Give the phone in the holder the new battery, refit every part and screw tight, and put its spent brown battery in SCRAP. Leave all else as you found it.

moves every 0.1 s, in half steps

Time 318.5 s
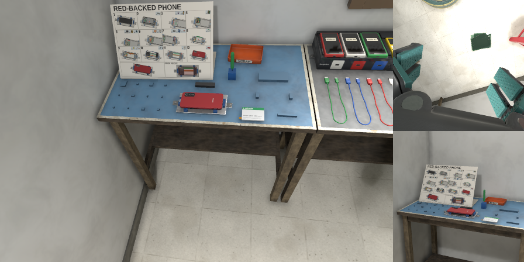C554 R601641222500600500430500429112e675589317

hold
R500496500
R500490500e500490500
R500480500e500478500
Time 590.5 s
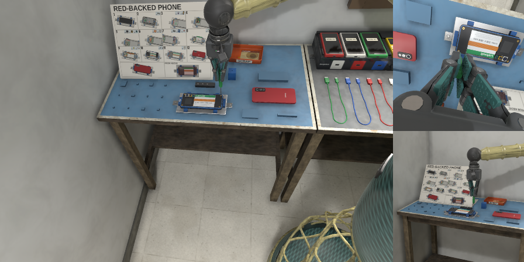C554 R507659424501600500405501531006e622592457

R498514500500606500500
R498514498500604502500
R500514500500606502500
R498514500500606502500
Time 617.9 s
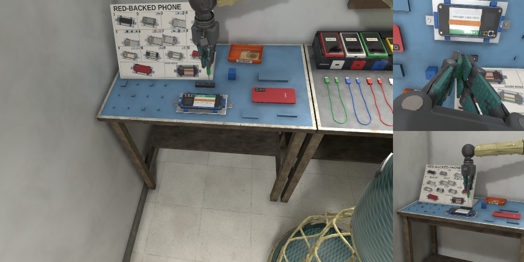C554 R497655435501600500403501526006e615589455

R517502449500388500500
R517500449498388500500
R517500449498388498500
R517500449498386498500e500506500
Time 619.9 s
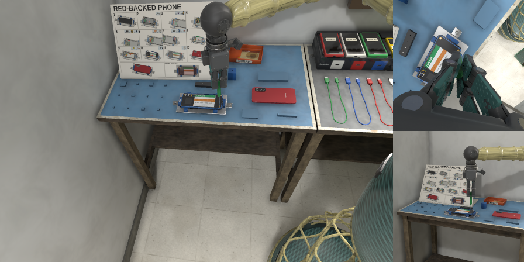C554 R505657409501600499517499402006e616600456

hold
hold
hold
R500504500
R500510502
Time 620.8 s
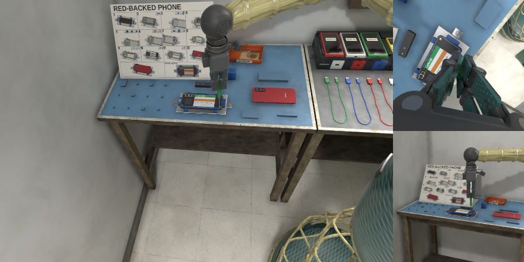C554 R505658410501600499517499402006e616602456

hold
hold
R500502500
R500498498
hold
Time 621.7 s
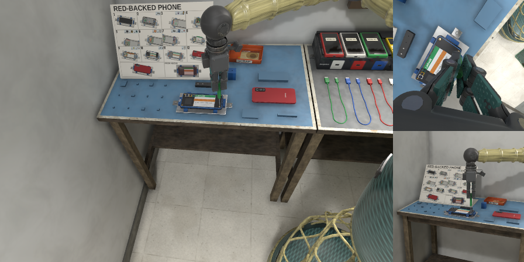C554 R505659410501600499517499402006e616603456

hold
R500504500
hold
hold
R500502500
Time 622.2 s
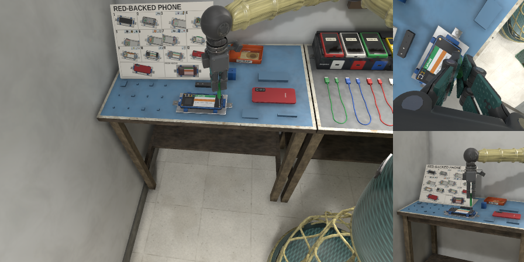C554 R505659410501600499517499402006e616603456

R500500500
R500504500
R500508498500508500500
R498512498502544500500
R498514500500582500500
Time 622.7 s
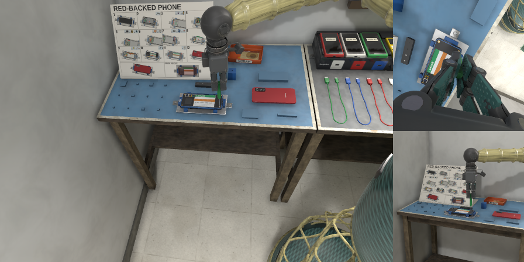C554 R505659409501600500496500400006e616602456

R498516500500600500500e502516500
R500516500500604502500e504520500
R500516500500606502500e502510500
R498516500500606502500e502512500
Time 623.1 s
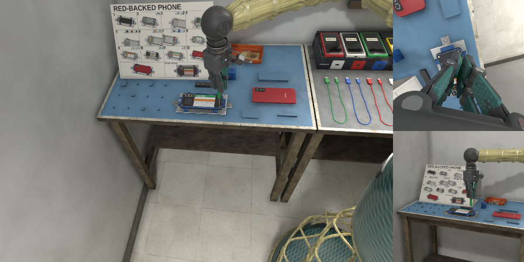C554 R505659409501600500435500424006e616603456

R498516500500606500500e502514500
R498516500500606500500e502510500
R500516500500606502500e502506500
R500516500500604502500e502506500
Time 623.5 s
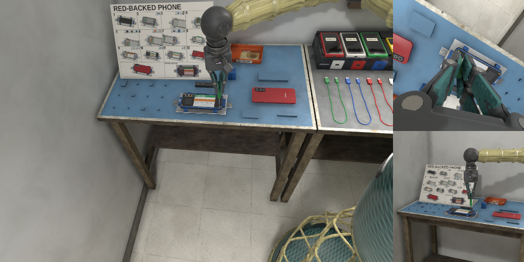C554 R505659409501600500400501501006e616604456

R498516502500606502500e502510500
R498514500500606500500e502512500
R498514500502606500500e500508500
R500514500502604500500e500506500
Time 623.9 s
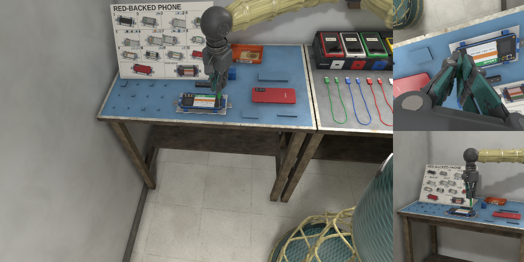C554 R505659409501600500429501570006e616604456

R500514502500606502500e504512500
R500514502500606502500e504512500
R500514500502606500500e500504500
R498514500502606500500e500508500
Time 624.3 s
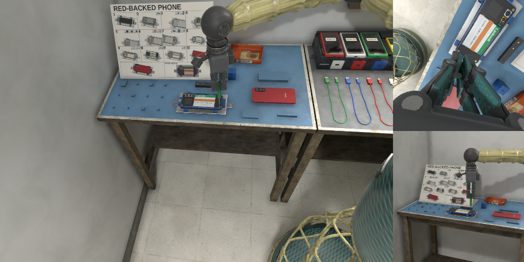C554 R505659409501600500499500600006e616605456

R498514500500604500500e502510500
R500514502500606500500e502510500
R500514500502606500500e500506500
R500514500502606500500e500506500
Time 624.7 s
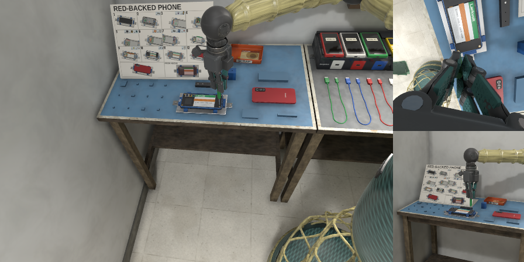C554 R505659409501600500569500573006e616605456

R500514500500606500500e502508500
R500514502500606500500e502510500
R500514500500604500500e502510500
R498514500502606500500e500506500
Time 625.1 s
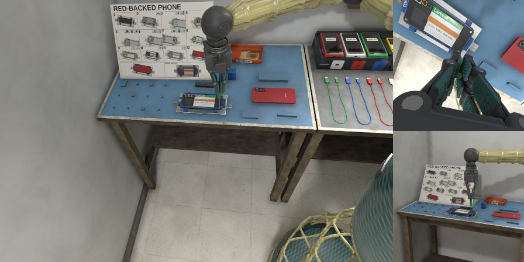C554 R505659409500600500600500504006e616606456

R498514500500606500500e500506500
R498510500500586500500e500504500
R500498500500546500500e502504500
R500490500500494500500
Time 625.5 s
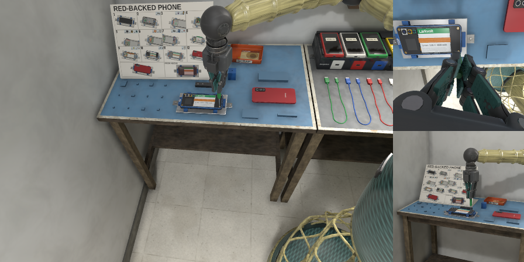C554 R505659410501600500591499458006e616606456

R500490500500442500500
R500496500500410500500e500498500
R500498500500398500500
R500500500500396500500
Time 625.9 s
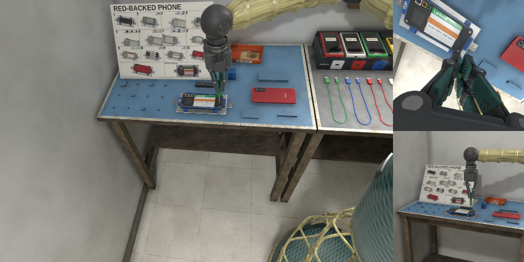C554 R505658410501600500598499522006e616605456

R500498500500396500500e500498500
R500500498498396500500
R500502500498396500500e500500500
R500500500500396500500e500500500
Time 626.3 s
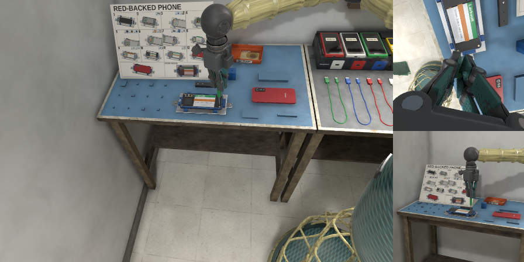C554 R505658410501600499563500578006e616604456

R500500498500396500500
R498498498500396500500e500500500
R500500500500396500500
R500500500500396500500e500498500
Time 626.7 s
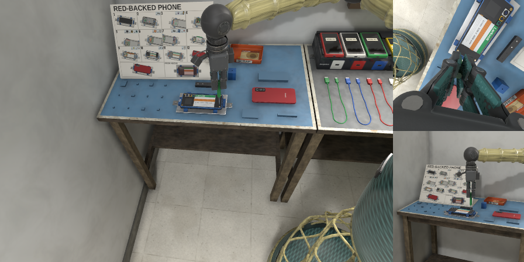C554 R505658410500600500481500598006e616604456

R500500500500396500500
R500500498500396500500
R500498498500396500500
R500498498500396498500e500508500
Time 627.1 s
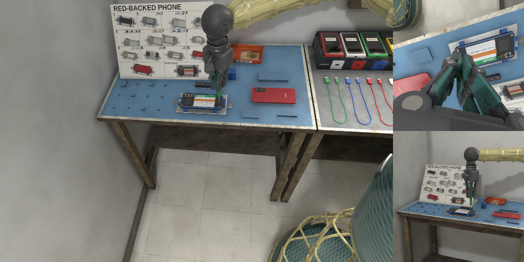C554 R505658410500600500418500557006e617603456

R500500500498396498500
R498502500498394500500e500504500
R498500500500396500500
R500498498500396500500e500500500
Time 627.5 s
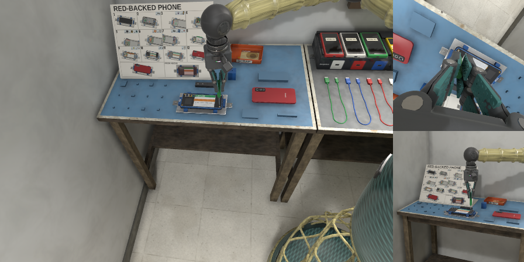C554 R505658410501600500401501483006e616603456

R500498498500396500500
R500500500500396500500e500502500
R500498500500396500500
R500494500500396500500
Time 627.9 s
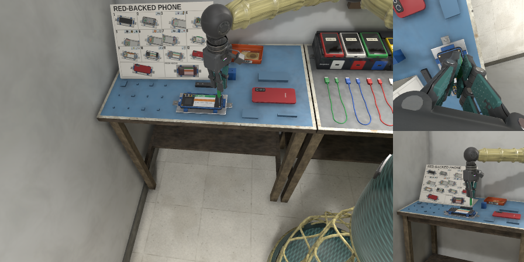C554 R505658410500600500441500419006e616604456

R500490500500396500500
R500490498500396498500
R500492498500398498500
R500496500500430500500
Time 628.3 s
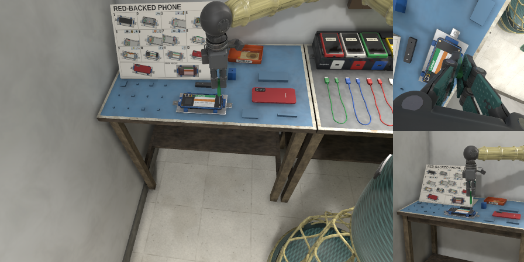C554 R505656410501600500511500401006e616600456

R500498500500470500500
hold
hold
R500508498
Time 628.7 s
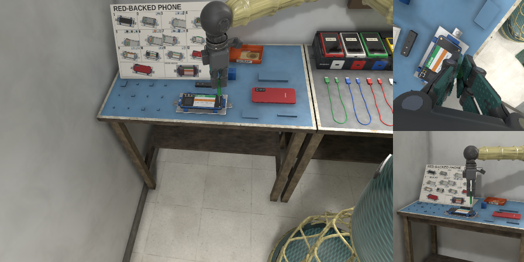C554 R505656410501600500517500401006e616600456

R502518498
hold
R502504500
hold
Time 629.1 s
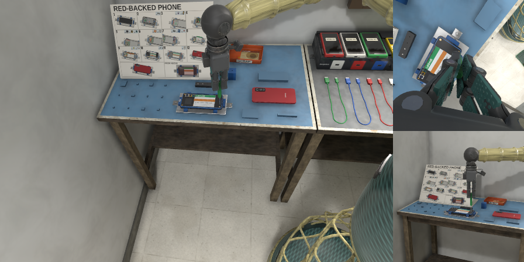C554 R506658410501600500517500401006e616601456

hold
R498500500
R498500502
R500500502
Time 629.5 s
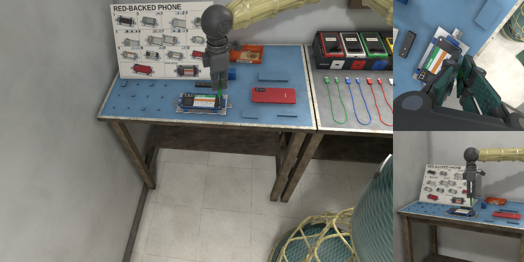C554 R505658410501600500517500401006e616601456

hold
hold
hold
R500500496
R501500492
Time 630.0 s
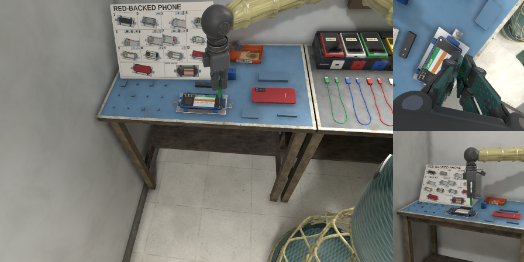C554 R506658410501600500517500401006e617601456

hold
hold
hold
R498500500
R496500500
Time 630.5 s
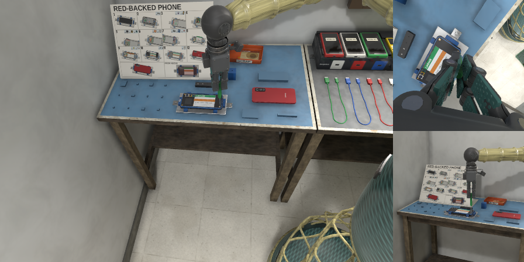C554 R506658409501600500517500401006e616601456

R496508500
R498514500
R500510500
hold
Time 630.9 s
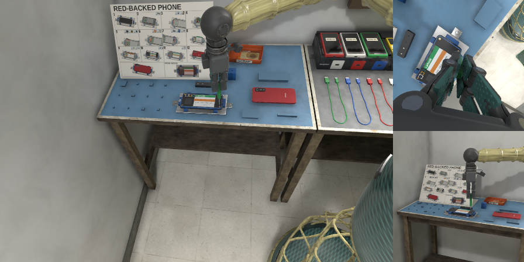C554 R505659409501600500517500401006e616601456

R500510500498500500500
hold
R500510500500508500500
R500512500500542500500
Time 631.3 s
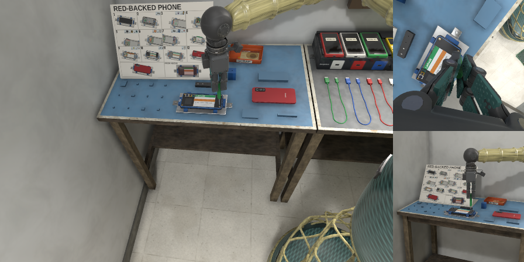C554 R505659409501600500515500401006e616601456

R500514500500580500500e500510502
R500514500500602500500e502514500
R500514500500606500500e502508502
R498514500500606500500e502506502
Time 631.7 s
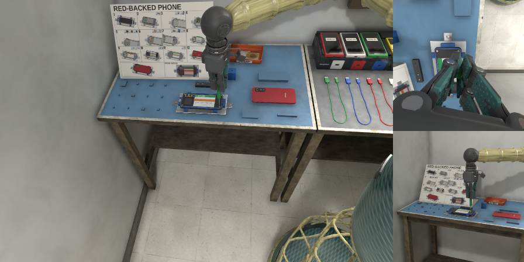C554 R505659409501600500451500413006e616601456

R498514498500606500500e502508500
R500514498500606500500e500508500
R500514500500606502500e502508500
R500514500498606502500e504506502
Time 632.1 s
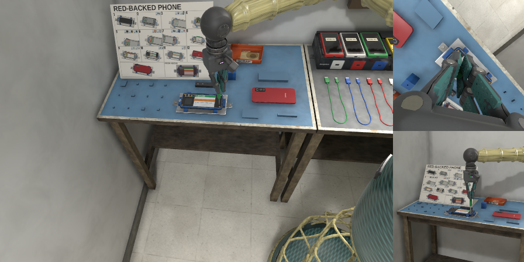C554 R505659409501600501404501473006e616601456

R500514500498604502500e504506502
R498514500500604500500e502506502
R498514498500604500500e500508500
R498514500500606502500e502508502
